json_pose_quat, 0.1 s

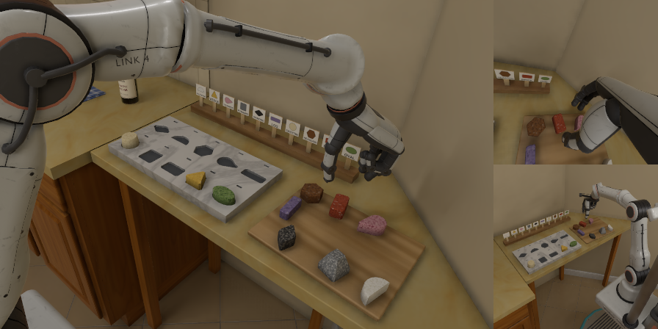R 707 -211 138, 1 11 -99, 81 -59 -5, 70, tips 22 21 177, 33 112 178, 9 112 178, -14 58 93, -31 55 85. Base. Camera 56 -392 604, 67 46 -58, 59 -81 4
{"arm": {"position": [0.707, -0.211, 0.138], "rotation": [0.044, -0.891, -0.451, -0.030], "gripper": 0.070, "thumb": [0.022, 0.021, 0.177], "index": [0.033, 0.112, 0.178], "middle": [0.009, 0.112, 0.178], "ring": [-0.014, 0.058, 0.093], "little": [-0.031, 0.055, 0.085]}, "base": [0.000, 0.000, 0.000]}

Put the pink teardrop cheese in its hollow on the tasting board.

{"arm": {"position": [0.707, -0.258, 0.118], "rotation": [0.020, -0.912, -0.410, -0.016], "little": [-0.030, 0.055, 0.084]}}
